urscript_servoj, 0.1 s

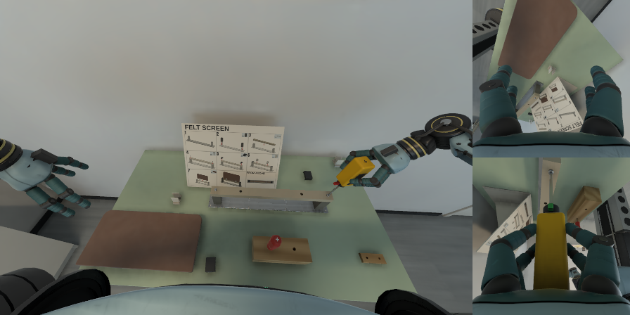R joints 85 81 -93 89 -48 85 -8, 415 -343 259, -11 66 -74, -98 -18 -1, 35, tips 18 -26 130, 19 26 131, -19 27 131, -19 -25 131. L joints 116 115 -98 127 -82 101 50, 301 430 312, 11 -14 -98, 82 58 0, 112, tips 19 66 131, 19 -66 131, -19 -66 131, -19 66 131. Torso joints 764. Base. Camera 126 5 679, 63 3 -78, 5 -100 0
servoj([1.4788, 1.4211, -1.6218, 1.5550, -0.8415, 1.4888, -0.1402]) # right
rq_move(175) # right
set_thumb([0.018, -0.026, 0.130]) # right
set_index([0.019, 0.026, 0.131]) # right
set_middle([-0.019, 0.027, 0.131]) # right
set_ring([-0.019, -0.025, 0.131]) # right
servoj([2.0223, 2.0059, -1.7076, 2.2135, -1.4362, 1.7648, 0.8720]) # left
rq_move(0) # left
set_thumb([0.019, 0.066, 0.131]) # left
set_index([0.019, -0.066, 0.131]) # left
set_middle([-0.019, -0.066, 0.131]) # left
set_ring([-0.019, 0.066, 0.131]) # left
set_torso([0.764])
set_base([0.000, 0.000, 0.0000])

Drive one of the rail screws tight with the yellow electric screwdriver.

servoj([1.4733, 1.4177, -1.6262, 1.5499, -0.8438, 1.4808, -0.1400]) # right
rq_move(209) # right
set_thumb([0.018, -0.003, 0.123]) # right
set_index([0.019, -0.010, 0.113]) # right
set_middle([-0.019, -0.010, 0.113]) # right
set_ring([-0.019, 0.010, 0.115]) # right
servoj([2.0224, 2.0017, -1.7079, 2.2127, -1.4355, 1.7647, 0.8754]) # left
